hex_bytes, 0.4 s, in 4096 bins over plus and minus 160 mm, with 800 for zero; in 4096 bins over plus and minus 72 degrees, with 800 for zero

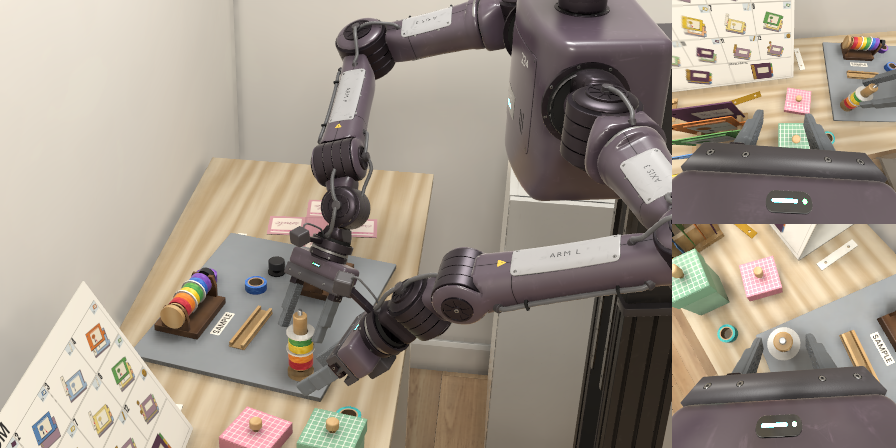R -48 1068 1492, -34 84 -42, -78 0 62, 61. L -19 963 1239, -65 71 27, 38 1 92, 58. Base. Camera 1171, 0 50 86, 100 -1 0

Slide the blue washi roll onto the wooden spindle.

74291A6377FD8067FF71680080080080080080078C800800800
